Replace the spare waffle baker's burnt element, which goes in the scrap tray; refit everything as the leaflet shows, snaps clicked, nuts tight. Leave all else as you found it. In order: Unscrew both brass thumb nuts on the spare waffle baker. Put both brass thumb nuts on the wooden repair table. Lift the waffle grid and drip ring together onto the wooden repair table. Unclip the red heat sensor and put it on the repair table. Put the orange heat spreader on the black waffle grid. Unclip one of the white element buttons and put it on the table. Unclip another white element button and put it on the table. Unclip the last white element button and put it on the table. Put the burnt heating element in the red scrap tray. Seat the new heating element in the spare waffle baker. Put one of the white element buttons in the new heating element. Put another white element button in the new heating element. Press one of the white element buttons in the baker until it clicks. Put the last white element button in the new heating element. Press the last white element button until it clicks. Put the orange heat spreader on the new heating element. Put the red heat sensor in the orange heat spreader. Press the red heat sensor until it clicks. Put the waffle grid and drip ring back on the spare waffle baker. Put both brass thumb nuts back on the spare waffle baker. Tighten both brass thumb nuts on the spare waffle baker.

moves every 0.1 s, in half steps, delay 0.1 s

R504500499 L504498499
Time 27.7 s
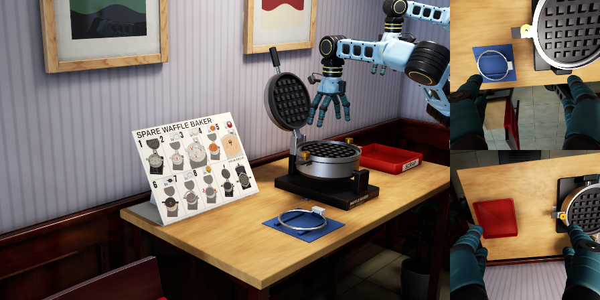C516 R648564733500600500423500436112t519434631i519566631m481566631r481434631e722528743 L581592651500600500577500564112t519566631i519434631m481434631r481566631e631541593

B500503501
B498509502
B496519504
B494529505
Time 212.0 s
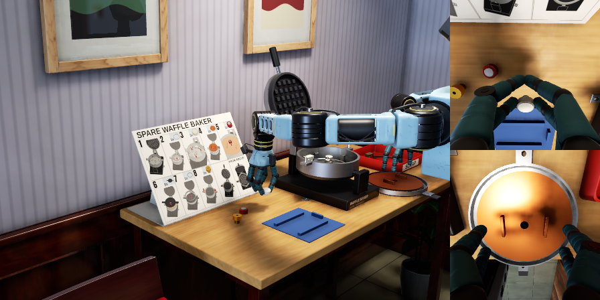C516 R657646709500600500569500572104t519440631i519560631m481560631r481440631e732581722 L532645652499600500571500571000t519505631i519493631m481482631r481520631e556580580

L580386536
L594400545i500504498
L606416550
L616432555
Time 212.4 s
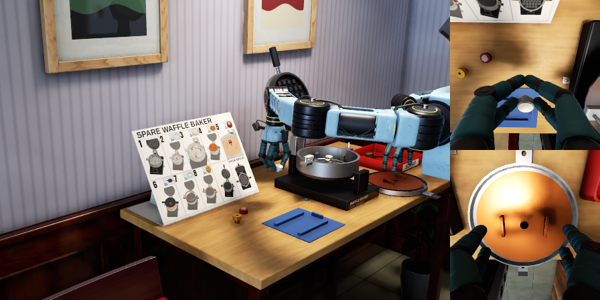C516 R657646709500600500569500572104t519440631i519560631m481560631r481440631e731581722 L543628658499600500571500571000t519506631i519493631m481482631r481520631e556574583

L623446556
L628458559
L628468559e522478571
L631478562e528480577
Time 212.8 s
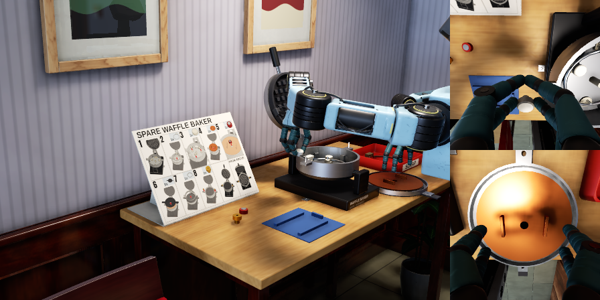C516 R657646709500600500569500572104t519440631i519560631m481560631r481440631e731581722 L562620667499600500571501571000t519506631i519493631m481482631r481520631e559571592

L630486560t500498499
L631500562
L628516559
L614542553
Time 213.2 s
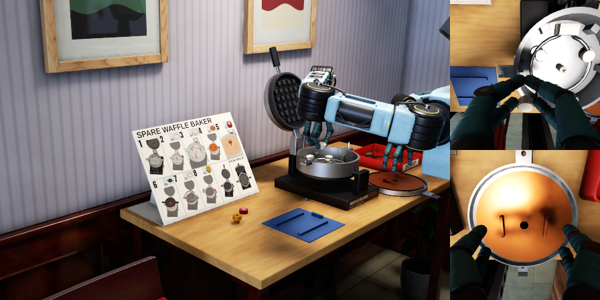C516 R657646709500600500569500572104t519440631i519560631m481560631r481440631e731581722 L582618677499600500571501571000t519506631i519493631m481482631r481520631e564569605

L594566542
L563576527i500503498
L535570513
L514548503
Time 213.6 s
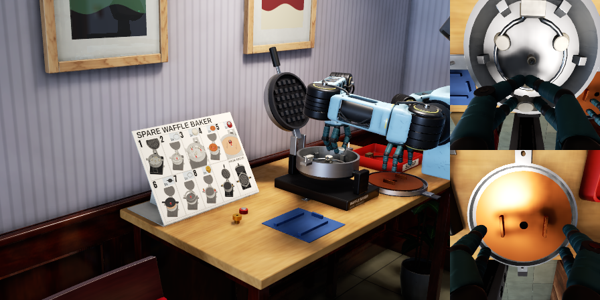C516 R657646709500600500569500572104t519440631i519560631m481560631r481440631e731581722 L596627684499600499571501571000t519506630i519493631m481482631r481520631e569573613

hold
L503510497501500499500
hold
hold
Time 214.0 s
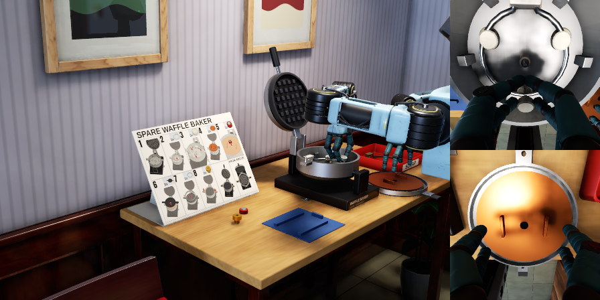C516 R657646709500600500569500572104t519440631i519560631m481560631r481440631e731581722 L597632684500600500571500571000t519506630i519493630m481482631r481520631e569575613

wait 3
R499498496 L500498494
R496498496 L500496494
hold
hold
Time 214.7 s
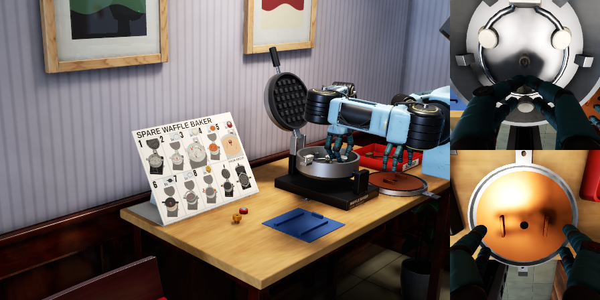C516 R656646709500600500569500572104t519440631i519560631m481560631r481440631e731581722 L597632684500600500571500571000t519506630i519493630m481482631r481520631e568574613

hold
hold
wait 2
R501520496 L496508499
R501538496500502500500 L492516500
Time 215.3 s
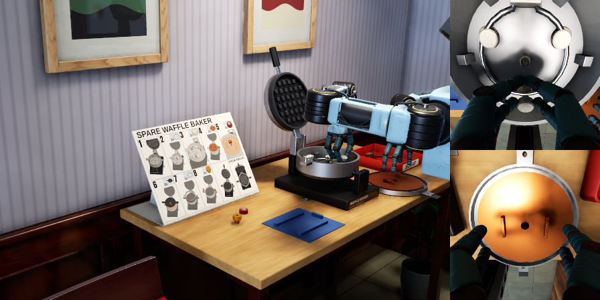C516 R656647709500600500569500572104t519440631i519560631m481560631r481440631e731581722 L597632684500600500571500571000t519506630i519493630m481482631r481520631e568574613

R501554496 L492522500
R500556497 L494524500
R500552497 L499524499
R500542497 L500522497
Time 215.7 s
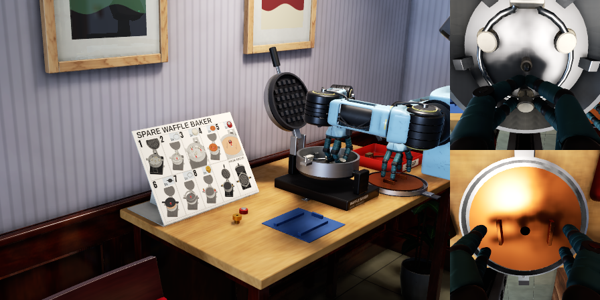C516 R656655709500600500570500571104t519440631i519560631m481560631r481440631e730584722 L596635685500600500571500571000t519506630i519493630m481482630r481520631e568576613

R501528496 L500516497
hold
R501506499
hold
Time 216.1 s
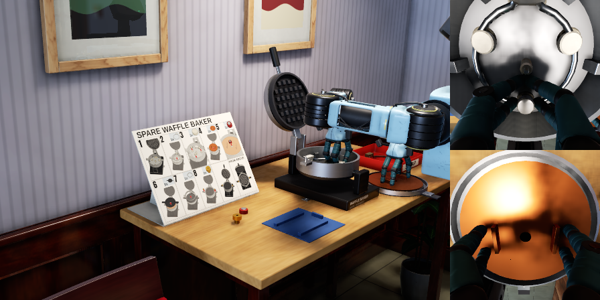C516 R656659709500600500570500571104t519440631i519560631m481560631r481440631e729585722 L596637685500600500571500571000t519506630i519493630m481482630r481520631e568577613

hold
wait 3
Lt500499499
Lt500504500i500497500m500501500r500498499
Lt500515501i500487501m500495500r500503500
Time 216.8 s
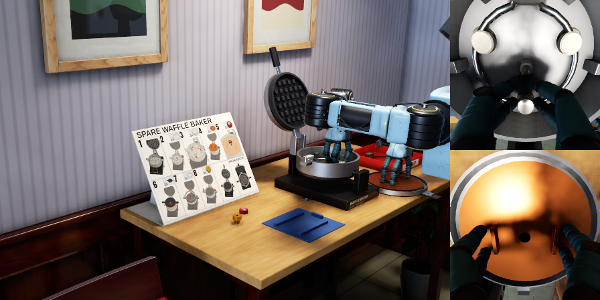C516 R656659709500600500570500571104t519440631i519560631m481560631r481440631e729585722 L596637685500600500570500571000t519507630i519493630m481482630r481520631e568577613

Lt500521501i500480501m500492501r500506500
Li500482501m500492501r500506501
L500498497r500505500
L500488497t500503500m500497500
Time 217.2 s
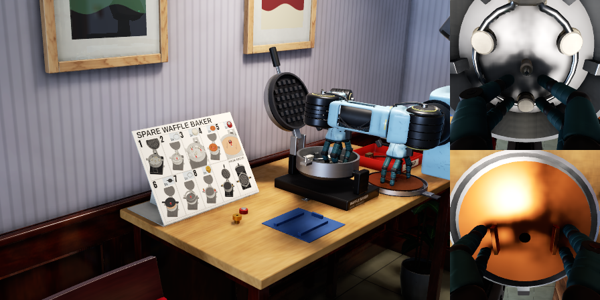C516 R656659709500600500570500571104t519440631i519560631m481560631r481440631e729585722 L596637685500600500570500571036t519527631i519474632m481475631r481525631e568577613

L500474497i500499500r500501500
L500462497t500499500
L500458497
L500468497
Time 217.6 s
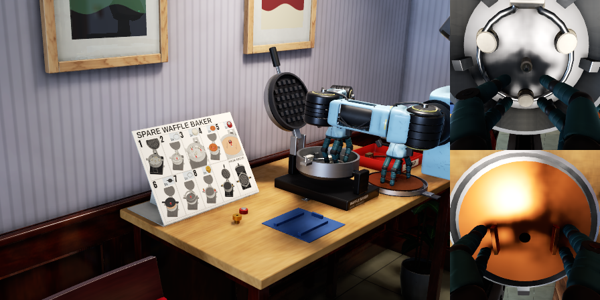C516 R656659709500600500570500571104t519440631i519560631m481560631r481440631e729585722 L596633685500600500571500571038t519527631i519473632m481474631r481526631e568575613

L501480496t500499500
hold
hold
hold
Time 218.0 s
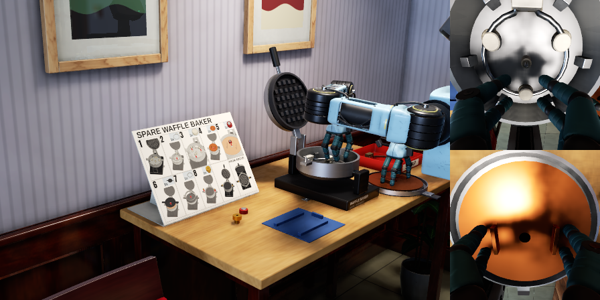C516 R656659709500600500570500571104t519440631i519560631m481560631r481440631e729585722 L596631684500600500570500571037t519526631i519473632m481474631r481526631e568574613

hold
Lt500494500i500506500m500505500r500495500
hold
Li500506500m500505500r500495500
Lt500494500i500506500m500505500r500495500
Lt500494500i500506500m500505500r500495500
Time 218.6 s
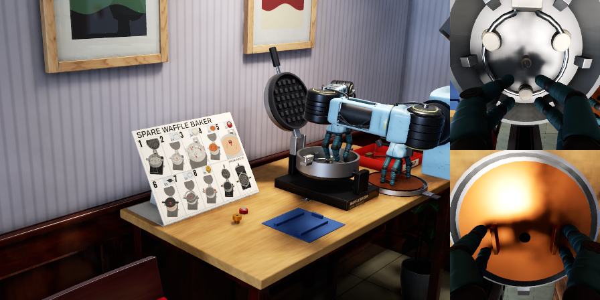C516 R656659709500600500570500571104t519440631i519560631m481560631r481440631e729585722 L596631684500600500571500571025t519520631i519479632m481478631r481521631e568574613

Li500506500m500505500r500495500
Lt500494500i500506500m500505500r500495500
Lt500494500i500506500m500505500r500495500
Lt500494500i500506500m500505500r500495500
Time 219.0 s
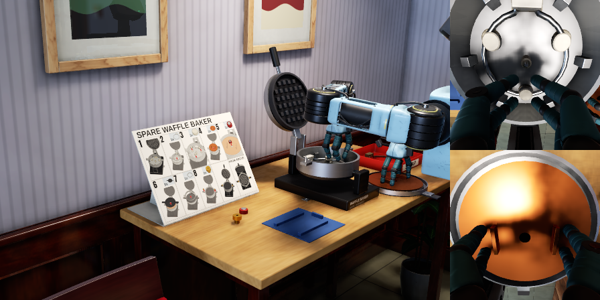C516 R656659709500600500570500571104t519440631i519560631m481560631r481440631e729585722 L596631684500600500571500571012t519514631i519485632m481484631r481516631e568574613

Lt500494500i500506500m500505500r500495500
Lt500494500i500506500m500505500r500495500
L500502497t500495500i500506500m500505500r500495500
L504512496m500505500r500495500
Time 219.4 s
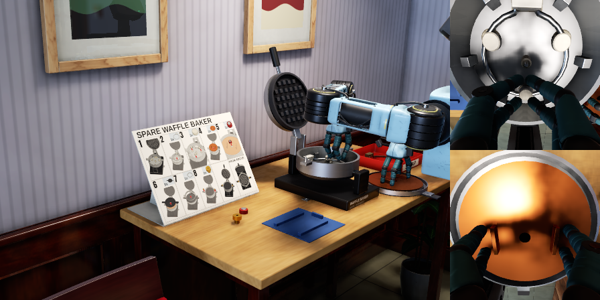C516 R656659709500600500570500571104t519440631i519560631m481560631r481440631e729585722 L596631684500600500571500571000t519506632i519492632m481489631r481511631e568574613

L509522494i500504499m500505500r500495500
L509526494t500497499i500504498m500501499r500498499
L506524494t500495498i500508497m500504498r500496498
L503520494
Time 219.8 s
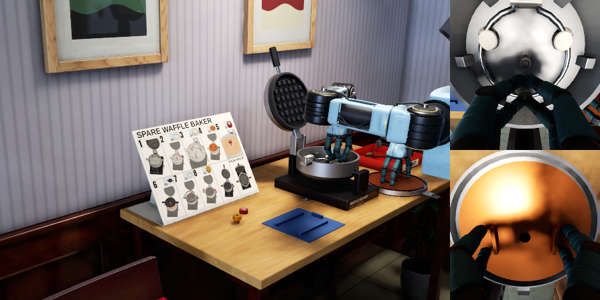C516 R656659709500600500570500571104t519440631i519560631m481560631r481440631e729585722 L597634684500600500570500571000t519506632i519493632m481492631r481507631e568576613

L501514496i500508497m500505498r500496498
L500516497
L500516497
Lm500504499
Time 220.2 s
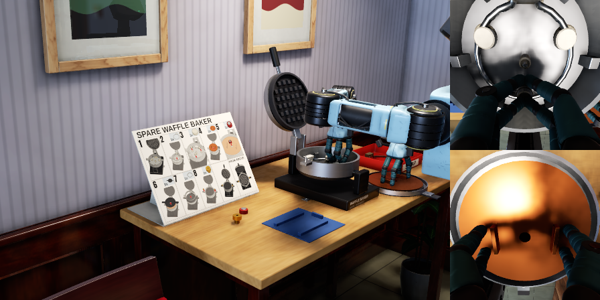C516 R656659709500600500570500571104t519440631i519560631m481560631r481440631e729585722 L597635684500600500570500571000t519505632i519493632m481493630r481506630e568576613

L500516497
hold
Lt500496497
Li500507496
Lt500497498
Li500506497
hold
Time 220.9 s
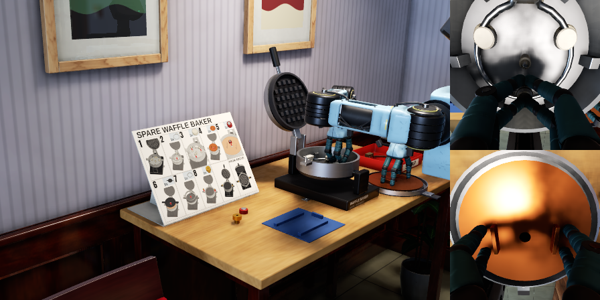C516 R656659709500600500570500571104t519440631i519560631m481560631r481440631e729585722 L597635684500600499570500571000t519506631i519494631m481493630r481506630e568576613

Rt500506500i500495500m500495500r500505500 L500512497t500497498i500505497m500503499
R499500499500502500500t500512500i500489500m500489500r500511500 L500496497t500503500i500499499m500498501r500502501
Rt500512500i500489500m500489500 L497474494501498501500t500514500i500487500m500488501r500512501
Rt500511500i500489500m500489500r500510500 L485444490501492501500t500521500i500480500m500482501r500519501
R500498497501500501500t500501500i500499500m500499500r500499500 L466418480501486501500i500481500m500483501
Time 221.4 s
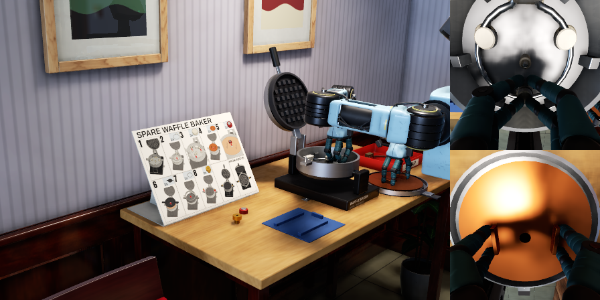C516 R656659709500600500571500571088t519449631i519553631m481553631r481448631e729585722 L596632684500600500570500572016t519517631i519485631m481485631r481515631e568575613

Rt500513501i500479501m500480501r500519501 L438416466500480500500t500510500i500488500
Rt500527499i500459497m500459497r500539497 L410430451500478500500r500505500
Rt500537495i500445489m500445489r500554489 L387454443500476500500
R500496497t500537495 L375474435500476500500
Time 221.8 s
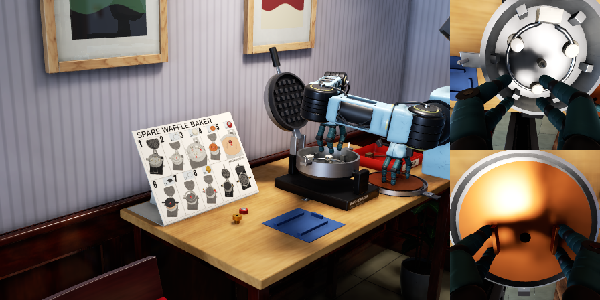C516 R656659709500600500570500571085t519450631i519551631m481551631r481450632e729585722 L585621678500600500562500579037t519527631i519474631m481475631r481525631e564571604

R500482497r500552490 L372492433500474500500t500499500i500501500e467496418
R500464497 L370504431500474500500
R499436496 L370512431499474501500
R496412496 L369516433499474501500
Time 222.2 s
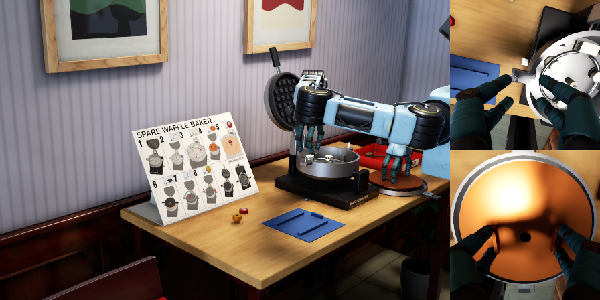C516 R656655709500600500570500571085t519450631i519551631m481551631r481450632e730584722 L565621668501600501550499586036t519526631i519474631m481475631r481525631e559571592

R486384494500498500500 L369520433499476501500
R475366491 L369522433499476501500
R458360486e452456514 L372526433499474501500
R438362480e429452519 L373530434500474500500
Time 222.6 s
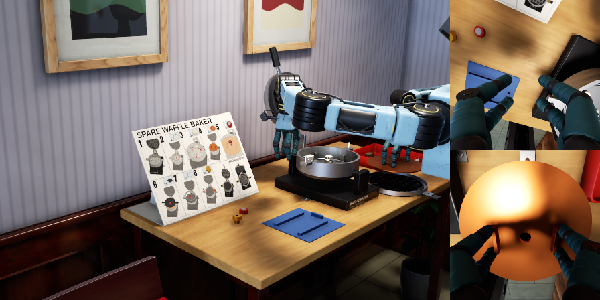C516 R653637708499600500570500571085t519450631i519551631m481551631r481450632e729579723 L545624659501600500538500592035t519526631i519474631m481475631r481525631e557573583

R413380474e397448520 L375538435501474501500
R393398468 L376546437501474501500
R374426464 L382560440500474503500
R363452458 L390574443500474503500
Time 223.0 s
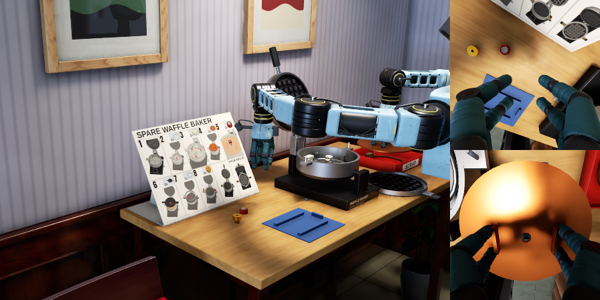C516 R638620704500600500570500571085t519450631i519551631m481551631r481450632e712572726 L526630649501600500525499597035t519526631i519474631m481475631r481525631e556576579

R356476456499498501500 L407590451500476503500
R353492456 L427602460500476503500
R352502458 L454598473500480503500
R352510458 L475584483500484503500
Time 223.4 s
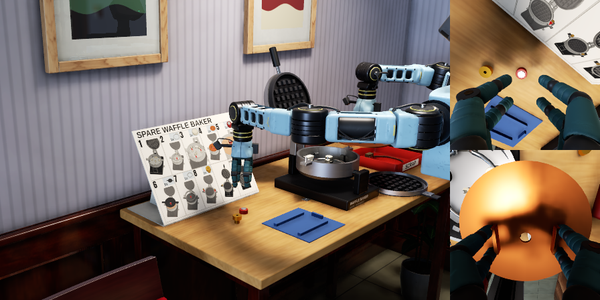C516 R616618698501600499570500572085t519450631i519551631m481551631r481450632e688569723 L512645643501600500513500599035t519526631i519474631m481475631r481525631e556582580

R357516458 L490554493
R369522461501498501500
R397528470 L503510500
R429532480
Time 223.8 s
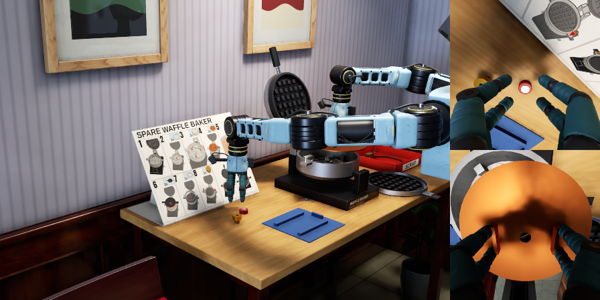C516 R595621692502600499569499572085t519450631i519551631m481551631r481450632e668570713 L511652642500600500509500600035t519526631i519474631m481475631r481525631e556584580

R463526488
hold
hold
hold
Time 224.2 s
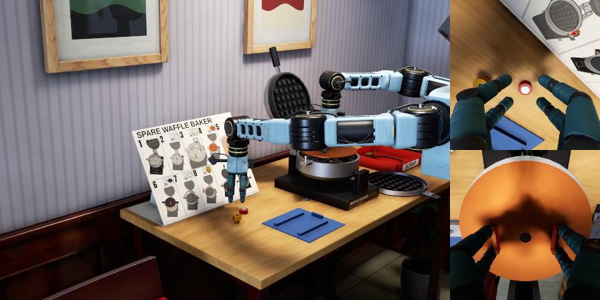C516 R590624691501600500569499573085t519450631i519551631m481551631r481450632e664572710 L511652642500600500509500600035t519526631i519474631m481475631r481525631e556585580

hold
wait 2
R504496501 L506496500
R507496501 L507496501
hold
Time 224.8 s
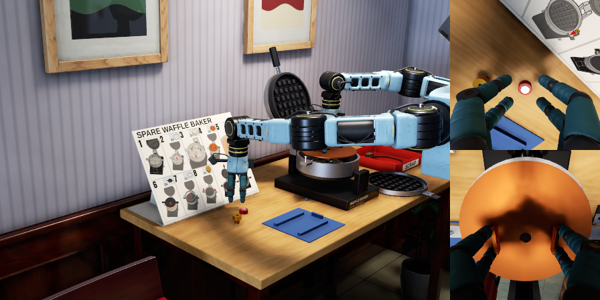C516 R590625691501600500569500573085t519450631i519551631m481551631r481450632e664572710 L511652642500600500509500600035t519526631i519474631m481475631r481525631e556585580

hold
hold
hold
R504510499499502501500 L504516499500498500500t500498500i500503500m500503500r500498500
R504524499 L504532499t500494499i500509498m500509498r500492498
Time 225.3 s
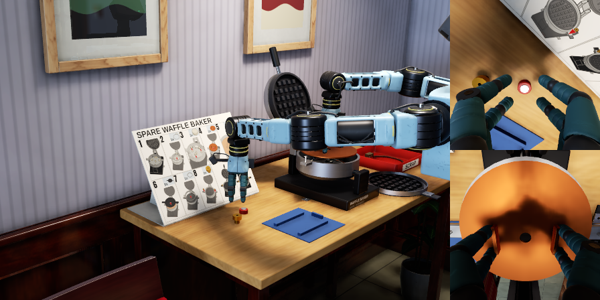C516 R590625691500600500569500572085t519450631i519551631m481551631r481450632e664572711 L511652642500600500509500600035t519526631i519475631m481475631r481525631e556585580

R504534499 L506546497t500497499i500504499m500505499r500496499
R504536499 L504550499t500499500i500499500m500499500r500501500
R504534499 L504546499t500502501r500503501
R504532499 L504538499
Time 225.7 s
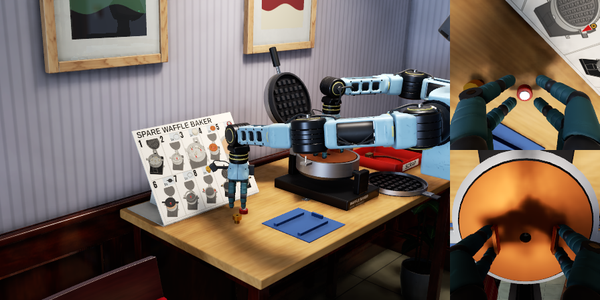C516 R590631691500600499569500572085t519450631i519551631m481551631r481450632e664575711 L511660642500600500508500600029t519523631i519477631m481478631r481523630e557588582

R504522499 L504524499t500501500
R503512500
hold
hold
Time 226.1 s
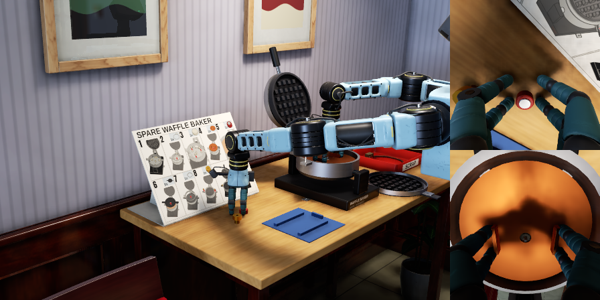C516 R590634691500600500569500572085t519450631i519551631m481551631r481450632e664576711 L512663642500600500508500600032t519524631i519476631m481476631r481524631e557589582

hold
R503500500t500518500i500471499m500471499r500527499
Rt500500501i500500501m500501500r500501500
Rt500498500i500502500m500502500r500498500
R503498500t500496500i500504500m500504500r500496500
R503486500t500492500i500506500m500506500r500493500
R503470500t500492500i500507500m500507500r500492500
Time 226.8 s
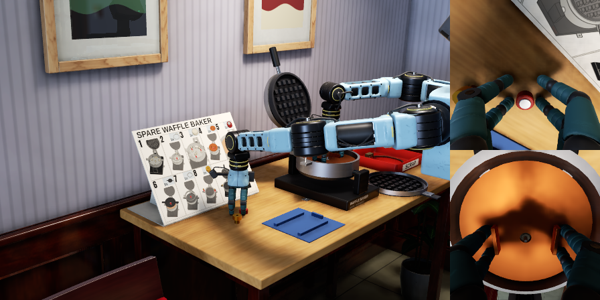C516 R590633691500600500569500572094t519446631i519556631m481556631r481446632e664576711 L512663642500600500508500600032t519524631i519476631m481476631r481524631e557589582

R503454500t500496500i500504500m500503500r500496500
R504448499i500500499
R504458499i500498500m500498500
hold
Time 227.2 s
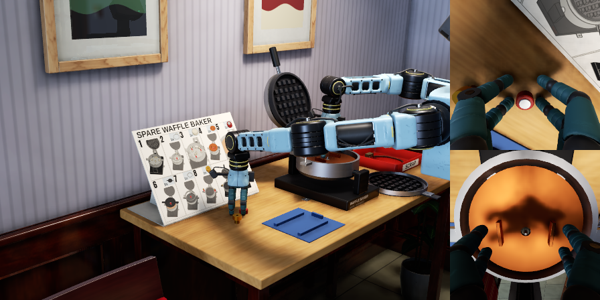C516 R590627691500600499569500572101t519441631i519559631m481559631r481441632e665573711 L512663642500600500508500600032t519524631i519476631m481476631r481524631e557589582

R503488500
hold
hold
hold
R514478509500492500500t500512500i500488500m500489500r500511500 Lt500495500i500505500m500505500r500496500
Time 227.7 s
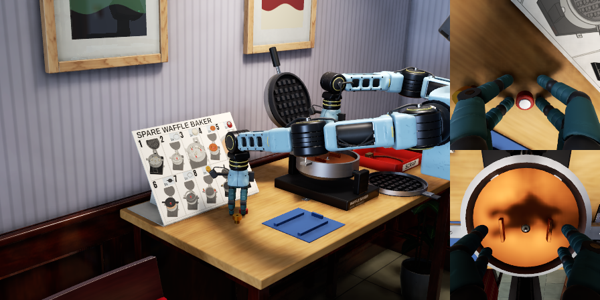C516 R590625691500600499569500572101t519442631i519558631m481558631r481441632e664573711 L512663642500600500508500600032t519524631i519476631m481476631r481524631e557589582

R528460517500482500500
R558454539501472501500t500512500i500489500m500489500r500510500 Lr500496500
R584464560501464501500t500512500i500489500m500489500r500510500 Lt500495500i500505500m500502500r500499500
R605484576500458500500t500512500i500489500m500489500r500510500e600494556 Lt500496500i500505500m500499500r500501500
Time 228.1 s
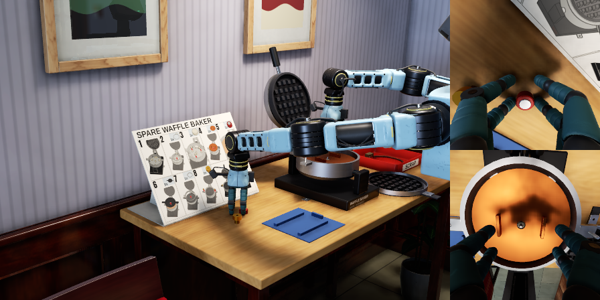C516 R594620694500600500563500578077t519454631i519547631m481547631r481451632e671570715 L511663642500600500508500600023t519519631i519481631m481479631r481521631e557589582

R618502583500456500500t500512500i500489500m500489500r500510500 L504498501499502501500t500495500
R622516584500454497500t500512500i500489500m500489500r500510500 Lt500495500i500505500
R622526584500454497500t500512500i500488500m500488500r500511500 L503498500500500500500t500495500i500505500
R622534584500454497500t500505500i500488500m500488500r500511500 Lt500495500m500501500
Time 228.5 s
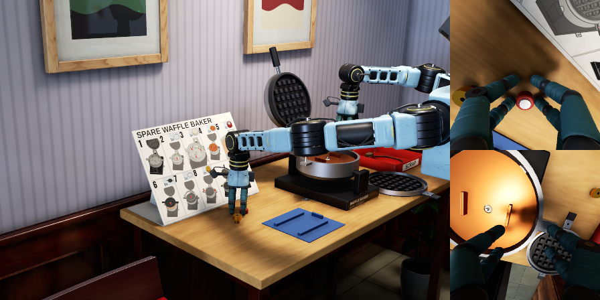C516 R611620706499600500543501590050t519469631i519535631m481535631r481462632e689571723 L512663642500600500509500600011t519513631i519486631m481478631r481522631e557589582

R620540584500454497500t500505500i500495500m500495500r500511500 L501498499500500500500t500495500i500505500
R618546583501454499500i500495500m500495500r500506500 Lt500495500i500505500
R617552582501454499500t500502499i500498499m500497499r500502499 Lt500495500i500505500
R613562577501454499500t500505499i500490498m500490498r500508498 Lt500496500i500505500
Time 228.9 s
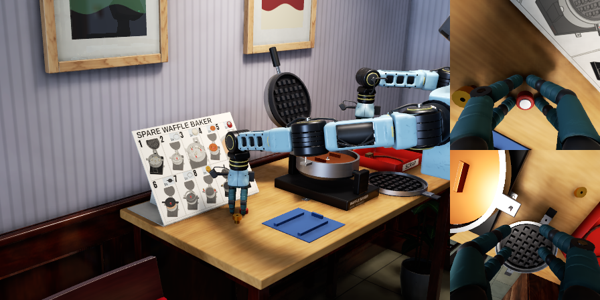C516 R629626719499600500520500598036t519475631i519527632m481527632r481473632e708576726 L512663642500600500509500600000t519507631i519491631m481479631r481522631e557589583

R608572573500454497500t500501500i500498500m500498500r500502500 Lt500499499i500502499m500504499r500497499
R594586564500456497500r500502500 Lt500493497i500512495m500514496r500487497
R579596554500458500500t500498501 L503498497500498500500t500497498i500505497m500507498r500493498
R556592537500464500500m500502500 Lt500497499r500494499
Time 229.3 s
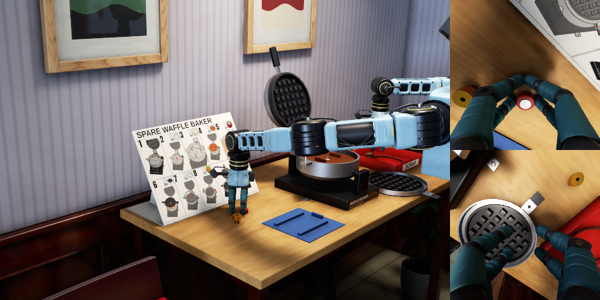C516 R645638730500600500496500600031t519477631i519523631m481523631r481476631e723580725 L512663642500600500509500600000t519506631i519493631m481481631r481521631e557589583

R537580523500470500500t500499500i500501500e523514495 L503492497i500504498
R520552511 L504472501500502500500
R508528503503490500500 L510448504500506500500
L528420517500514500500e494460494
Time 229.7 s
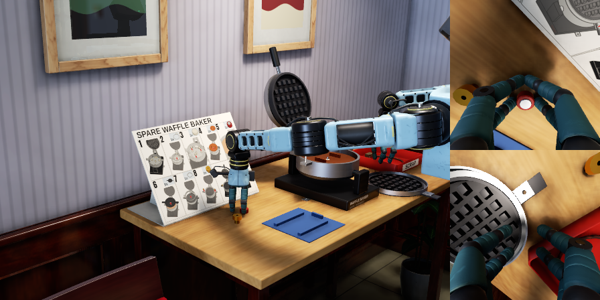C516 R650650734500600499481501598033t519476631i519524631m481524631r481476631e726582724 L512661642500600500508500600000t519506631i519493631m481481631r481521631e557588582

L551404532500520500500
L573398549500524500500
R503500500500500500500 L590402560500526500500t500498499
L604412569499528499500
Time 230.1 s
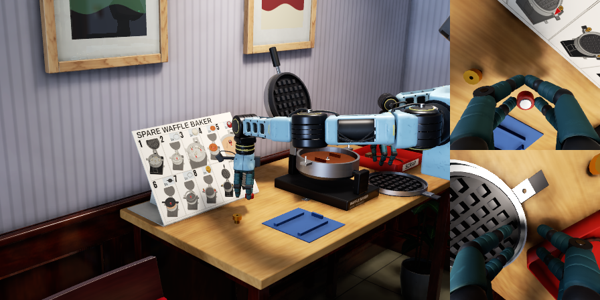C516 R651650734500600500480500598033t519475631i519525631m481525631r481476631e726582724 L519648647499600500518500598000t519506631i519493631m481481631r481521631e556581581

L608420573500528497500
R501498499 L614426576500528497500
L615430577501528499500i500504499
L618432577500528500500
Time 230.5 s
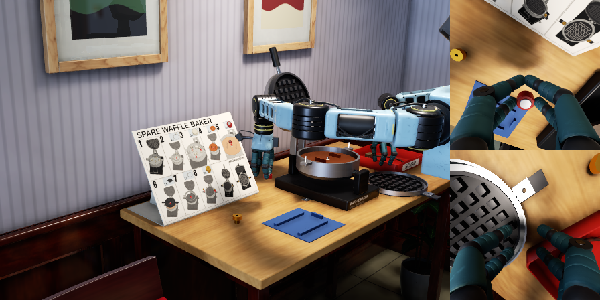C516 R651650735500600500480500598033t519475631i519525631m481525631r481476631e726582724 L535635659500600500532500595000t519506631i519493631m481481631r481521631e557577586

L617434579500528500500
L617436579499528499500i500504498
L617438579500528497500
L618440577500528497500
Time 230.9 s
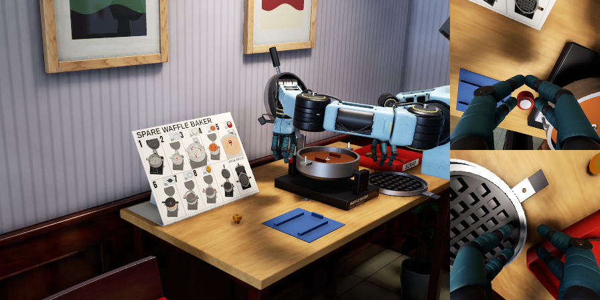C516 R651650735500600500480500598033t519475631i519525631m481525631r481476631e726582724 L553625671499600500546501589000t519506631i519493631m481481631r481521631e560573596

L620446579501528499500
L621454580501528499500t500498499
L621470580501528499500
L614500576500526500500
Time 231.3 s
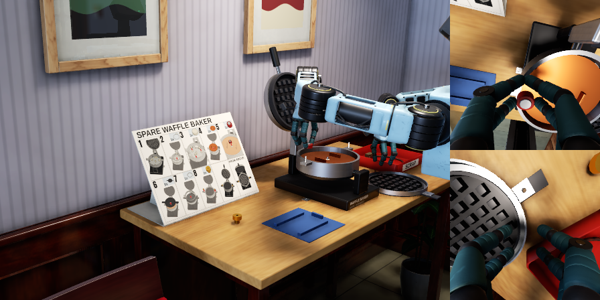C516 R651650735500600500480500598033t519475631i519525631m481525631r481476631e726582724 L571617684500600500559500581000t519506631i519493631m481481631r481521631e567569609

L601532566500526500500i500503498
L573554546503520500500
L542562526503514500500
L517548509503508500500
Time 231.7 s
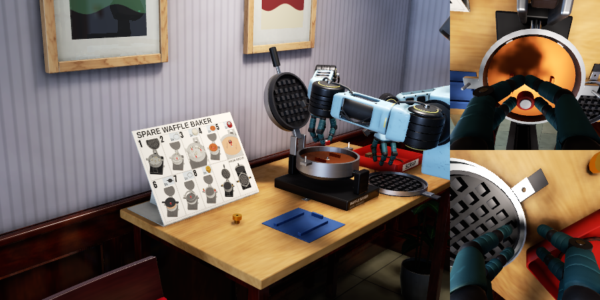C516 R651650735500600500480500598033t519475631i519525631m481525631r481476631e726582724 L586621694500600499568501573000t519506631i519493630m481481631r481521631e573572619

L506528500
hold
hold
hold
